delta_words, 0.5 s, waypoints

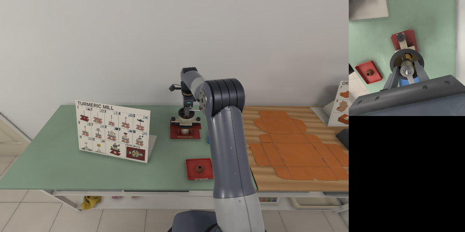R 70 586 618, 0 100 0, -1 0 100, 42. Base. Camera 781, 0 71 70, 100 0 0

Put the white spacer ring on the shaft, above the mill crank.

R right 32 up 71 near 8 cw 16 B500500500
